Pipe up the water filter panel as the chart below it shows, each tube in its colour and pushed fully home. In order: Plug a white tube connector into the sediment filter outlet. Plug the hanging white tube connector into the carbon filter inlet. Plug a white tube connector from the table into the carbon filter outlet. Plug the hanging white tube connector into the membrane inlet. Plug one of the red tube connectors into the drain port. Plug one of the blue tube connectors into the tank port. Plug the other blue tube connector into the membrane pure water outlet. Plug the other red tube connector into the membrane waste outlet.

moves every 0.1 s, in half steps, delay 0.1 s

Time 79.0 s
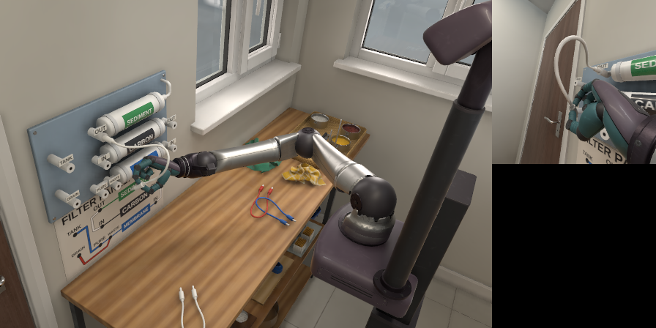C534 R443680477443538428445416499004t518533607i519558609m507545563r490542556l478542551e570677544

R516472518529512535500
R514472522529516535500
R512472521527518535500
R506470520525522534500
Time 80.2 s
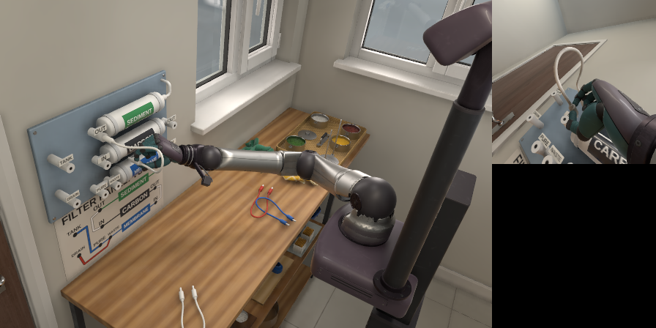C534 R438669489409526467484406470003t517533607i519558609m507545563r490542556l478542551e572696540

R496498501
hold
hold
R502498500
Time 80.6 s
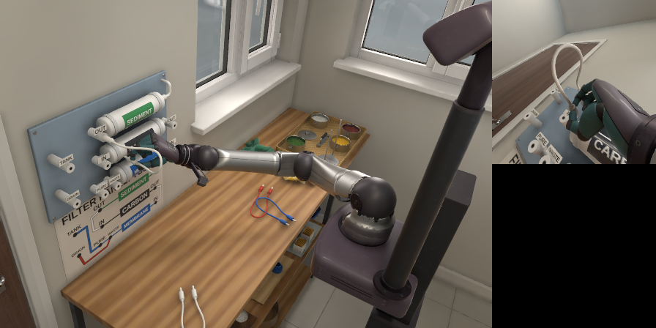C534 R436669490409525468484406470004t517533607i519558609m507545563r490542556l478542551e570696539

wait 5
R494504488
R484508478
R475514468500498500500
R470516462
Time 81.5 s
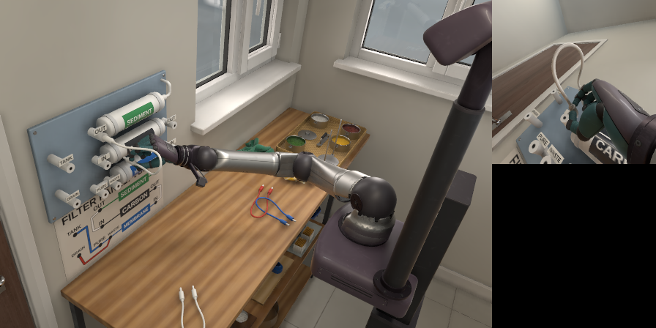C534 R435669489409525468484406470004t517533607i519558609m507545563r490542556l478542551e569697539

R468516468500498500500
R473512475500498500500t501514492i503483488r500501500
R478506489
R486502499
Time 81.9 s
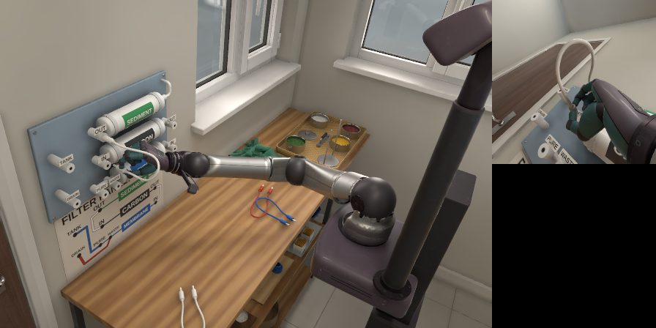C534 R429672483409526467484406470004t517533607i519558609m507545563r490543556l478542551e563699535

R491500502
hold
R500498502
hold
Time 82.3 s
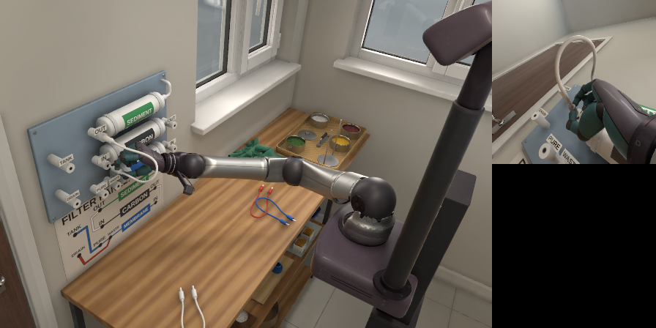C534 R427673483409526467485406469004t517533607i519558609m507545563r490543556l478542551e561698534

hold
hold
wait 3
R502500500500498498500
R500500502
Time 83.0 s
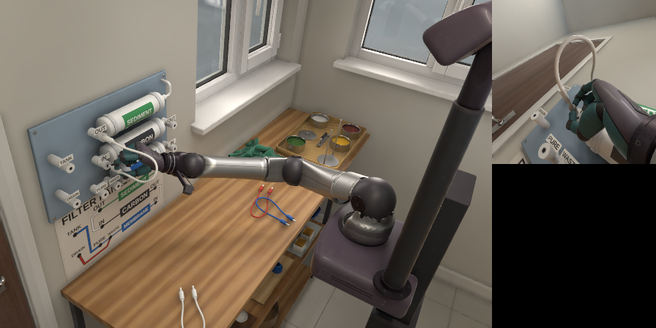C534 R427673483409526467485406470004t518533607i519558609m507545563r490543556l478542551e561698534

R497498503
R497498503
R498498502
R500498502
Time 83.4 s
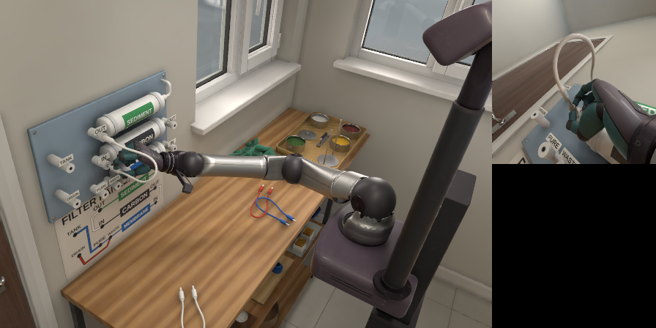C534 R426673484410527466484406469004t517533607i519558609m507545563r490543556l478542551e560697535

R500498502
R497498503
hold
R498498502
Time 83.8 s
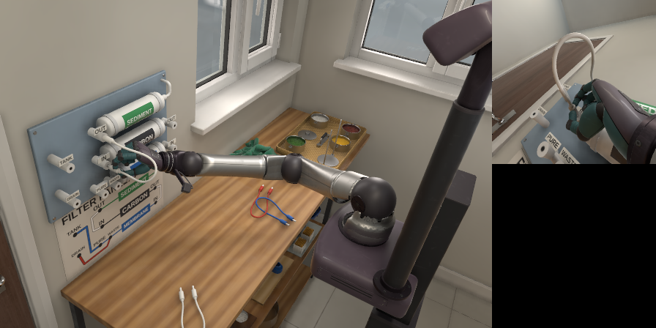C534 R425673484410527466484406469004t518533607i519558609m507545563r490543556l478542551e560696534

R500498502
hold
hold
hold
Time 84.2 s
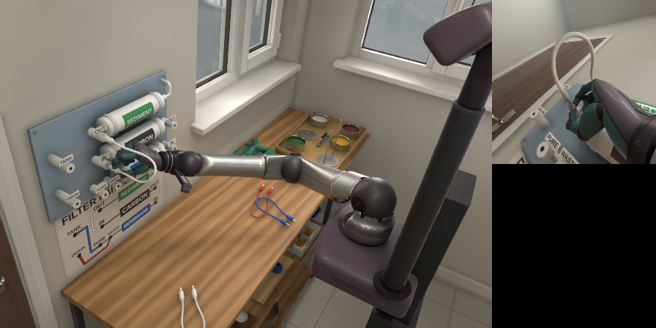C534 R425673484410527466484406469004t518533607i519558609m507545563r490543556l478542551e559696534

hold
R500498502498502502500
hold
hold
R497498503500500500500
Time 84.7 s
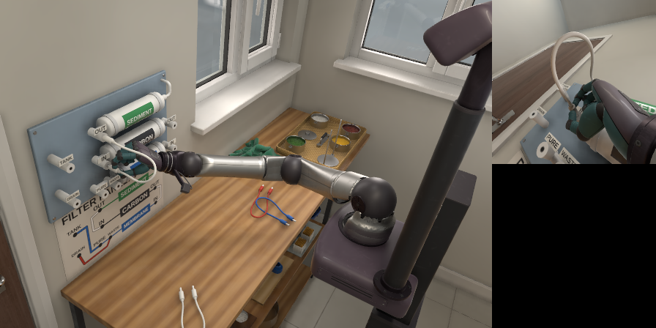C534 R425673484409526466484406470004t518533607i519558609m507545563r490543556l478542551e559697534

hold
hold
R499500504
hold
hold
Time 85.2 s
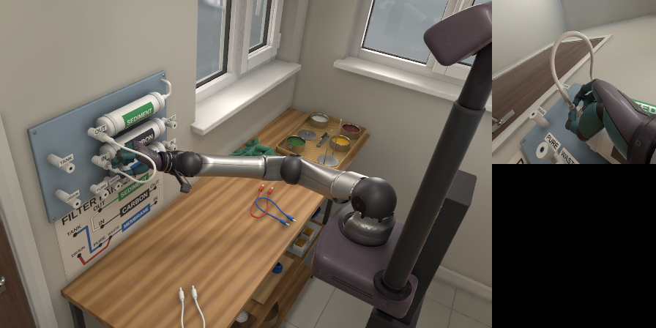C534 R425673484410526466484406470004t519533607i519557609m507545563r490543556l478542551e559697534

R497500503t501516491i504482487
R497500503502502502500t501520488i504479484
R495502505
R492502508t501521487
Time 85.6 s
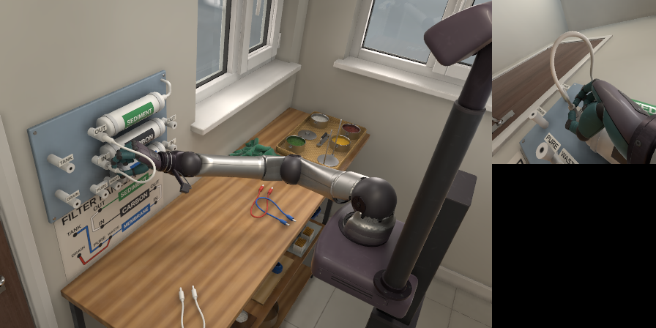C534 R424673484409525466485406470004t519532607i518557608m507545563r490543556l478542551e559697534

R487502511i505479484
R487502513
R486506515
R484508517
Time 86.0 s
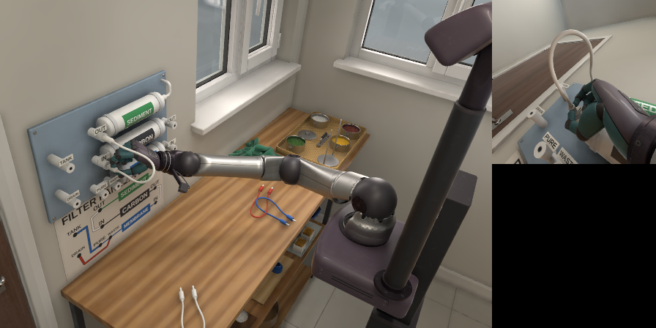C534 R423673485409525466485406470004t520532608i519557608m507545563r490543556l478542551e558697533

R483506519e492484500
R483504519
R484504515
R487504511
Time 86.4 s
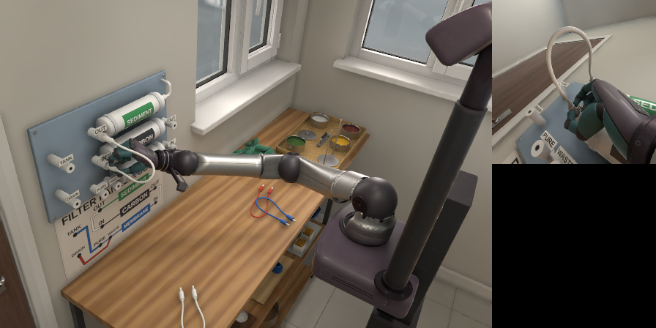C534 R422672486409525466486406469004t521532607i519557607m507545563r490543556l478542551e557695533

R487506511
R485508511
R485508513t499522486i504480487
R484508515
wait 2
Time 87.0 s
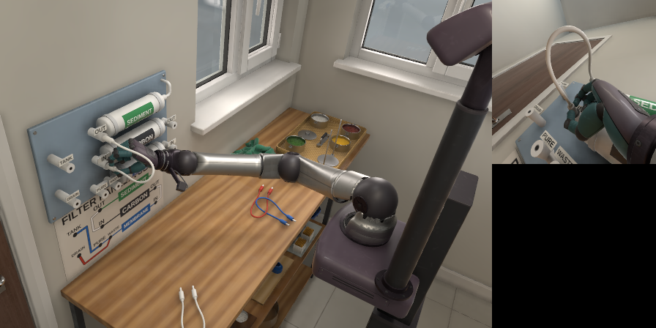C534 R422672486409525466486406469004t522532607i519557607m507545563r490543556l478542551e556694533

hold
R494504507t499512494i502489494
R502502500t499500500i500499500
R507500495t499498500i499502500
R512498491t500495501i498504500
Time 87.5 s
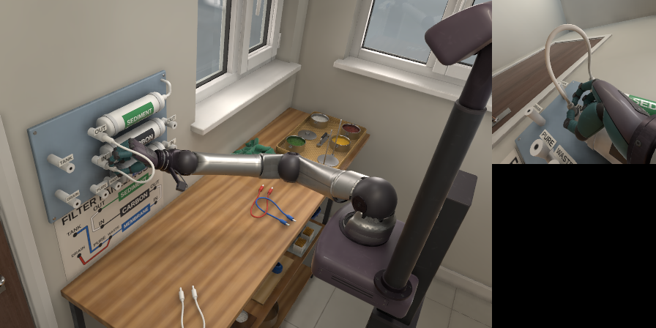C534 R422673487409525467485406470004t522532607i521558608m507545563r490543556l478542551e557695533

R512496492t498490500i499512500m500499503r500499502l500499501
R512494494t495483504i496526503m500499506r500500504l500499504
R517494506500498500500t496482511i496528515r500499504l500499503
R527492516503496497500t496481516i497518516m500500506l501498504
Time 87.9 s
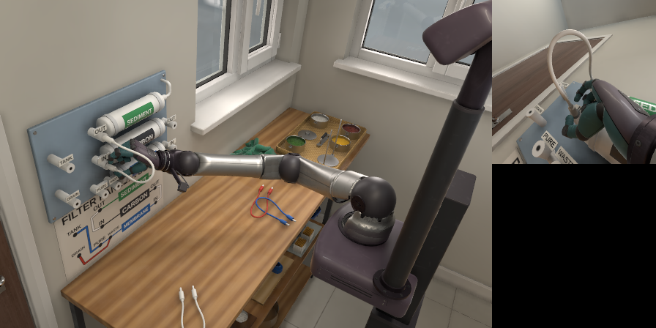C534 R423672486409525467485406470026t519519610i518576611m507544567r490543559l478541554e558696534

R543494526504494491500t500488512i499506511m500500505r500497504l501499504
R560498532510490484500t500494506i500501504m499499505r500498504l501499504
R572508535514484476500t499500501r500499504
R580516535521480472500t498500500r500500502l500500502
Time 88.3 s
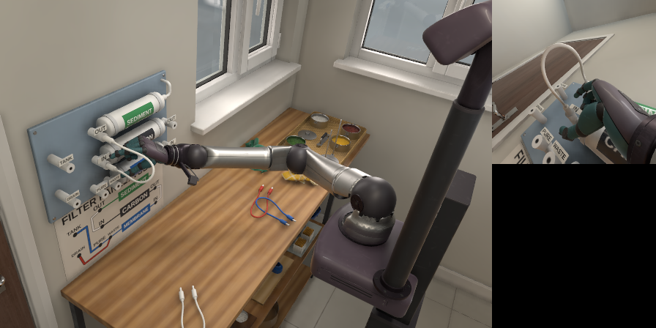C534 R430672490412532464481408466048t518504624i515590625m506544573r490540564l479539558e564689539

R581526531525478471500t498499500m500500501r500500502
R579532524529476470500
R577540511531478470500
R579546497535482473500
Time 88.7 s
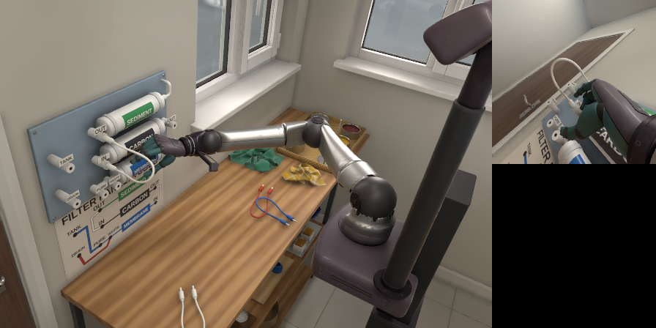C534 R444677494424551460471418450048t515503624i515590626m506543574r490540566l479539560e575668546

R581560479537492473500
R579572460538502476500
R572580443536514477500
R561584428533524479500
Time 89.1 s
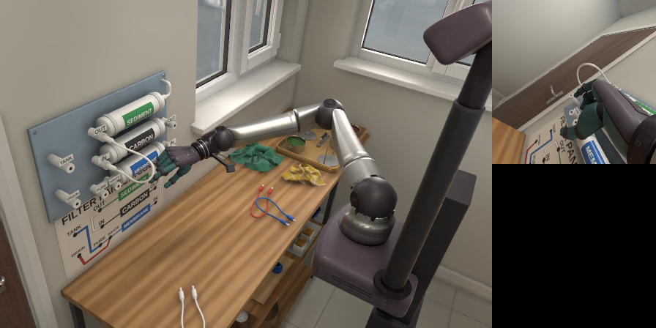C534 R457689491435570470462436434049t515503624i515590626m506543574r490540566l479539560e582650547

R552584417527530480500
R544582414525536481500
R538580414522538483500e449502489
R534578415522540484500
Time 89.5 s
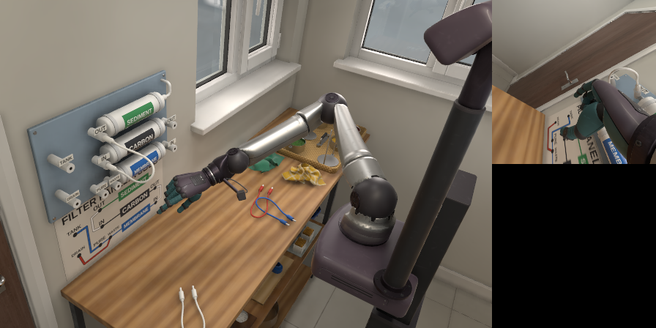C534 R466704478440580493443452433049t515503624i515590626m506543574r490540566l479539560e582644545

R530580421522540484500
R527580424524540485500
R524580430526538485500e371534446
R518580437527538488500e364540432
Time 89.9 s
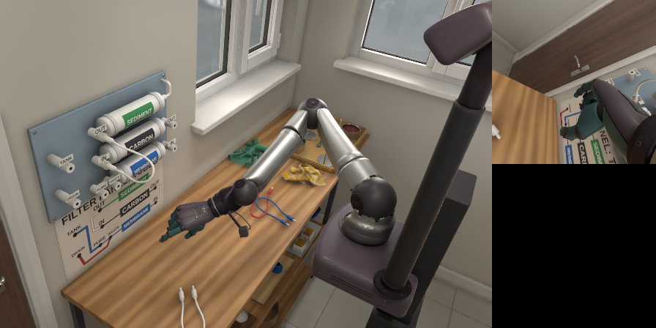C534 R471718465449585517425466444049t515503624i515590626m506543574r490540566l479539560e568648542

R514580446527536488500e366544420
R510582455530536486500e370546405
R504582466532536487500e381546401
R499584475534534487500e393552394
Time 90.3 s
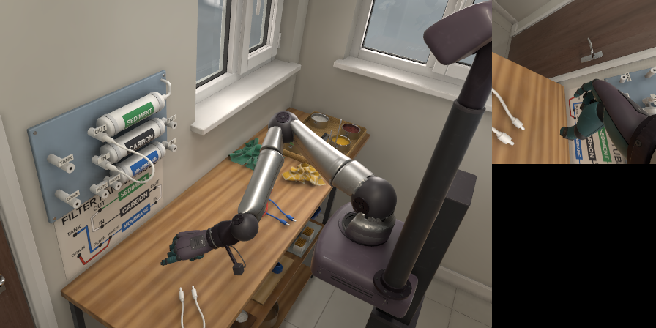C534 R473732457462584540412481457049t515503624i515590626m506543574r490540566l479539560e545656530

R495590485534532487500e407558393
R494598492534532487500
R493602503529528490500e441570409
R494600509525522491500e461570430
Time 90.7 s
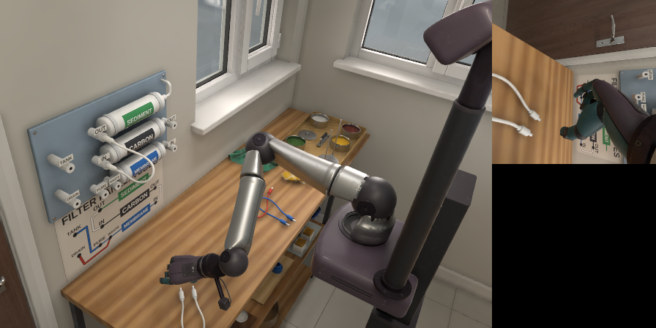C534 R472748455479576561404495472049t515503624i515590626m506543574r490540566l479539560e528665512

R495584513515514495500
R497564514509508498500
R500540510
R501522506
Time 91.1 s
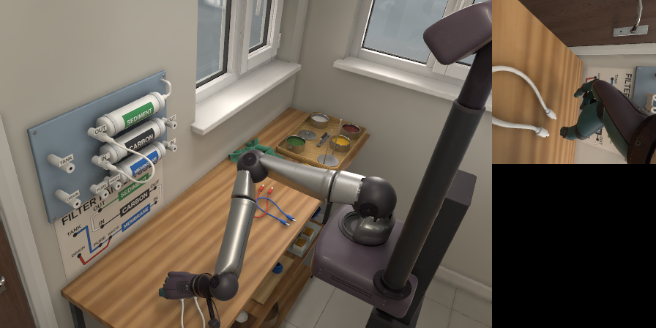C534 R472762458487571569402501480049t515503624i515590626m506543574r490540566l479539560e523675503

R501510504
R502504502
hold
hold
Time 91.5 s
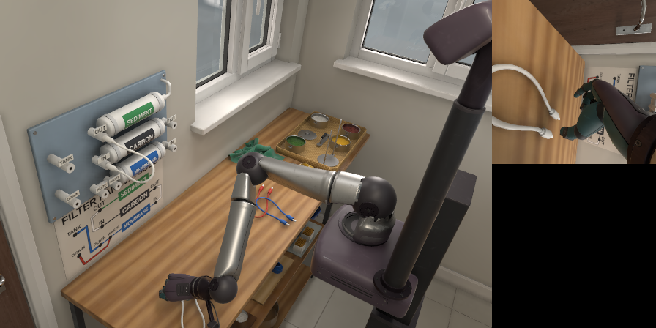C534 R471764458487571569402500481049t515503624i515590626m506543574r490540566l479539560e523677502

hold
R498510502500496500500
R493522503500492500500
R493538505500492500500e502522498
R497542503500492500500e503530497
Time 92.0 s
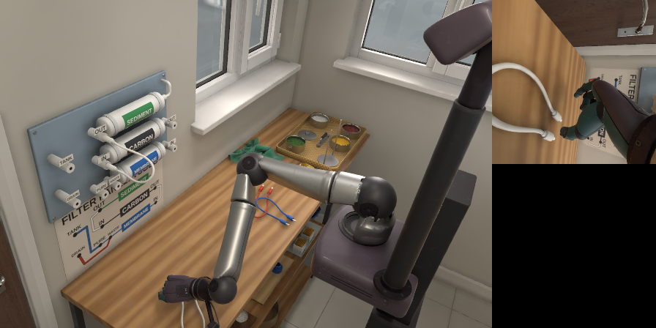C534 R471766459485571569402501478049t515503624i515590626m506543574r490540566l479539560e523677502

R513538507
R529524509
R535512510
R533504508
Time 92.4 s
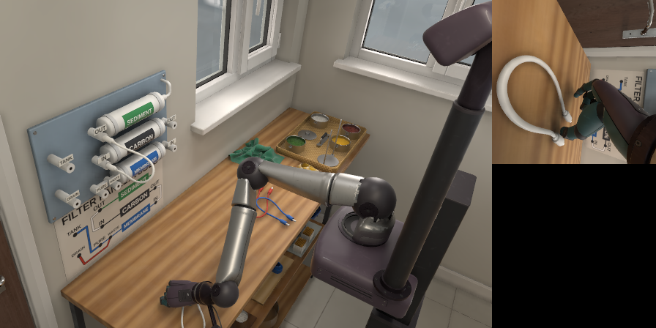C534 R472772459483571569403501475048t515503624i515590626m506543574r490540566l479539560e524681502

R523500505
R516498504
hold
hold
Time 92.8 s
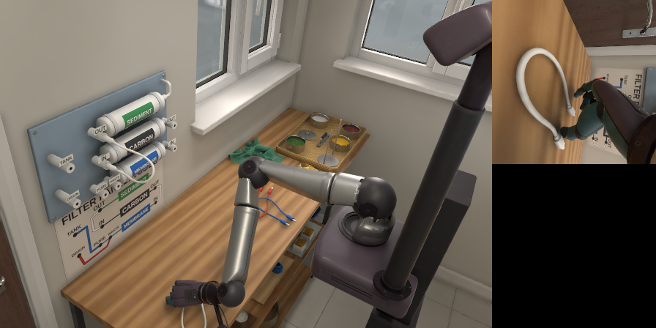C534 R476773460483571569403501475048t515503624i515590626m506543574r490540566l479539560e524681504

R504498501
hold
hold
hold
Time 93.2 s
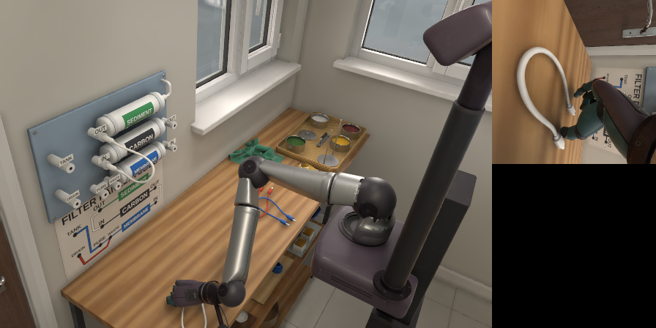C534 R476773460483571569403501475048t515503624i515590626m506543574r490540566l479539560e525681504

hold
R499498504t500501499i500498497
R498498508500500502500t500505492i500496494
R496498509i500496492
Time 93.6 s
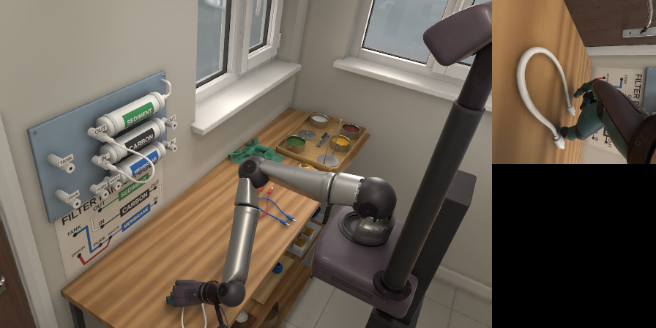C534 R476773461483571569403501475047t515504624i515588624m506543574r490540566l479539560e525681504

R496500509t499504493i499496492
R496500509t500505491i500496492
R495500511t500506491i500495492
R495502511t501506492i501495493
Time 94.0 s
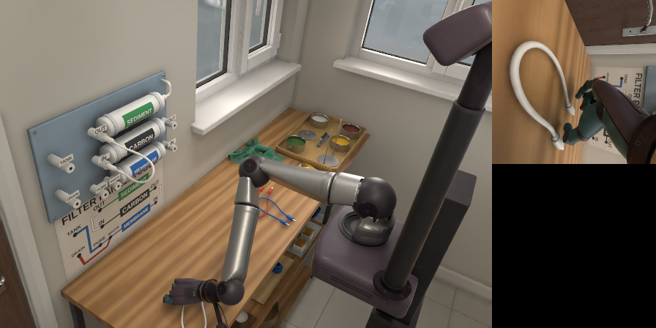C534 R475773462483571568403500475036t515511613i515582614m506543574r490540566l479539560e525681505

R498506510t501505495i501495495
R499508506t501505498i501496498
R499510504t500505499i500496499
R500510502t500505500i500495500
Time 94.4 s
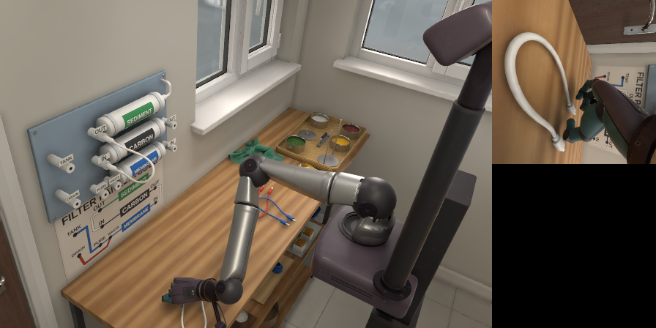C534 R474774464483571569403500475027t516518607i516576608m506543574r490540566l479539560e525681505

R502510500i500495500
Ri501495500
R504504501t501502500i501495500
Ri501495500
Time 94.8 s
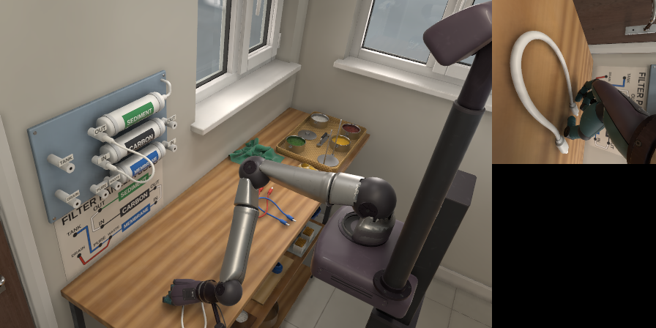C534 R474776464483571568403500475019t516522607i517570608m506543574r490540566l479539560e525682505

Rt501503500i501495500
R502500500t500503500i500495500
Rt500504500i500495500
Rt500504500i500495500
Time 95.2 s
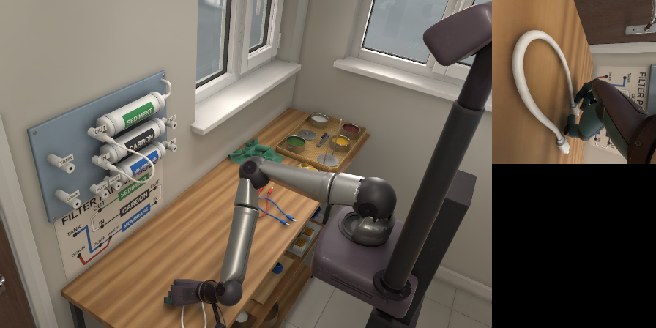C534 R474776464483571568403500475013t517526607i518564608m506543574r490540566l479539560e525682505

Rt501504500i501495500
Rt501504500i501495500
Rt501504500i501495500
Rt500504500i500495500
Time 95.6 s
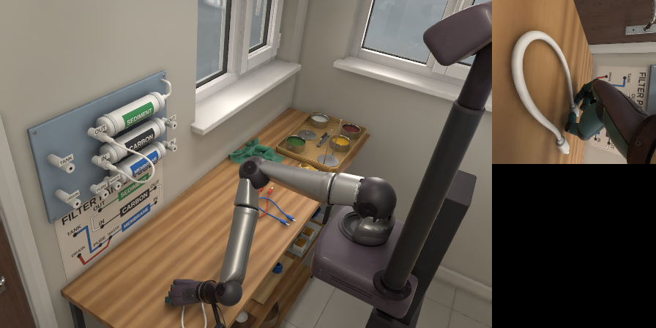C534 R474776464483571568403500475006t518530607i519559608m506543574r490540566l479539560e525682505

Rt500499499i500499499
Rt501504497i501495497m500500499r500500499l500500499
Rt501509495i502491494m500500497r500500497l501500497
Rt501508497i501492496
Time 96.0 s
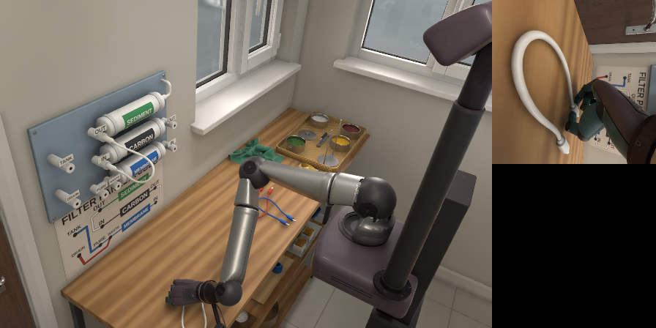C534 R474776464483571568403500475004t518531606i519557607m506543574r490540565l478539559e525682505

Rt500503499i501496498m500500497r500500497
Ri501495498m500500497r500500497l501500497
Rt500503498i501494497m500500497
Rt500504497i501493496m500500497r500500497
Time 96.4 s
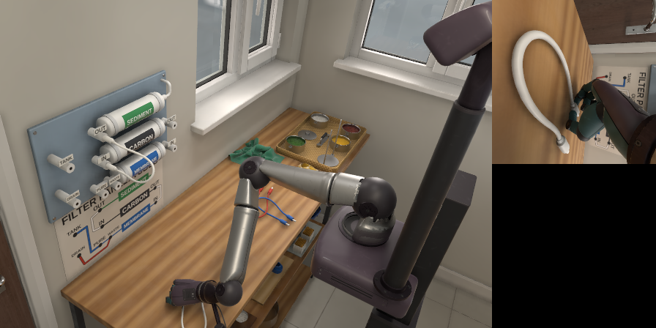C534 R474776464483571568403500475002t518533606i519558608m506543570r490540561l479539556e525682505

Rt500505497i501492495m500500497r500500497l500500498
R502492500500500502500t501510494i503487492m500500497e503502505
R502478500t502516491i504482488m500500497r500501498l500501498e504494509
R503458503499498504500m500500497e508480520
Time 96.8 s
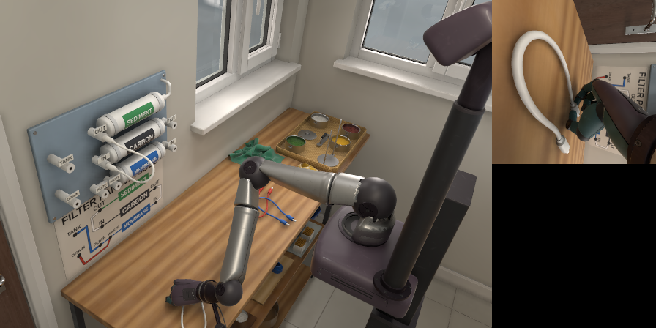C534 R474776464482571568403500475002t518533606i518558608m506543566r491540559l479539553e525682505

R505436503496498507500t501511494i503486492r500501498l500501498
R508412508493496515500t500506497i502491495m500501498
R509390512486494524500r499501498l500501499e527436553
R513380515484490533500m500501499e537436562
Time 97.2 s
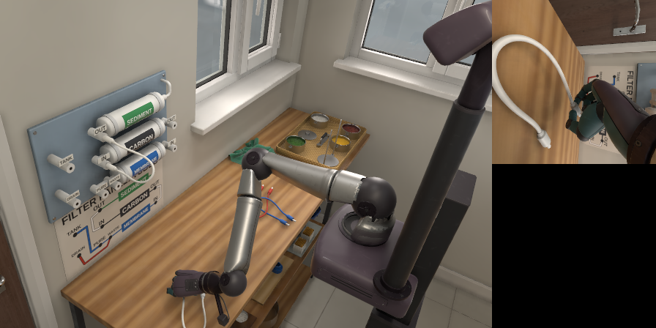C534 R475765464477572566404494474002t518534606i519557607m506544563r491541557l479540551e527677509

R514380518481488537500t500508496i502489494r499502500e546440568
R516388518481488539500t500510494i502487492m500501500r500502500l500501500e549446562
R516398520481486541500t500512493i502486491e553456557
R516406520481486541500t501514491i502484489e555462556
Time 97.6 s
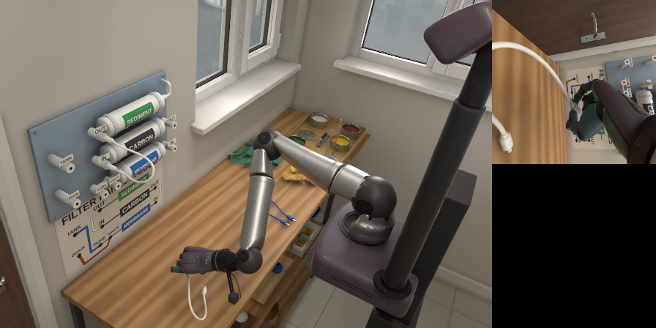C534 R476745467458571556409471469002t518534606i520557607m506545562r490543556l478542551e534666520

R516410522482486541500t502516490i503483488e557468554
R515410524482484541500t502517490i503482488e562466553
R516412528482484541500i504482488e566466552
R517412535481482541500e576464552
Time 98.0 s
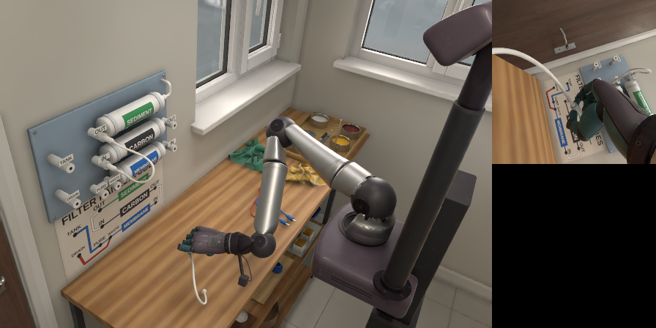C534 R477729470437564544422447466002t518534605i519557607m506545563r490543556l478542551e544660529

R515412540481482541500e586466554
R517412553481480539500
R518410564479480536500
R518414582476478532500
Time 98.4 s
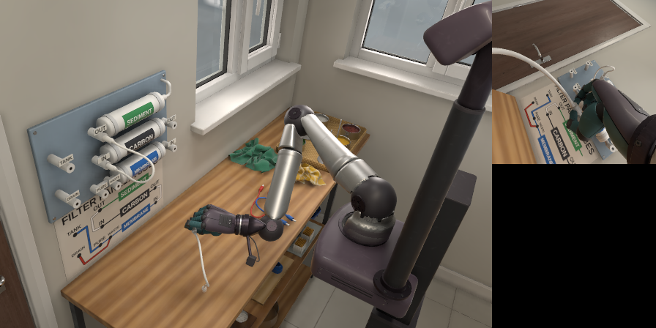C534 R479713477419551530441427466002t517534605i519557607m506545563r490543556l478542551e558653538

R517418596475478527500
R516426610474476523500
R514432618475476519500t502514492i503484490
R513438624477474519500t502510495i503487493m500500499r500501499l500500499
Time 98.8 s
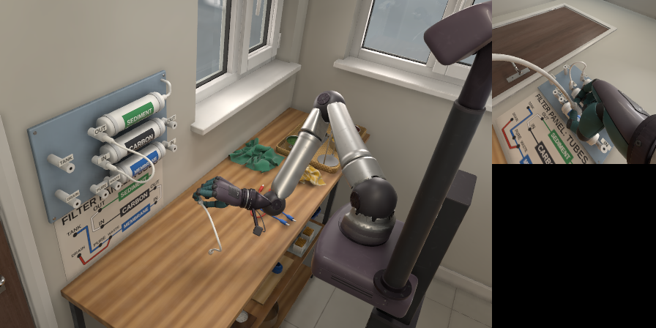C534 R481699493409540512458414471001t517534605i519557607m506545563r490543556l478542551e580642544

R511442625477472519500t501505497i501491495
R511446625477468521500i502492496
R511448625479466522500
R509452625479464522500m500500501
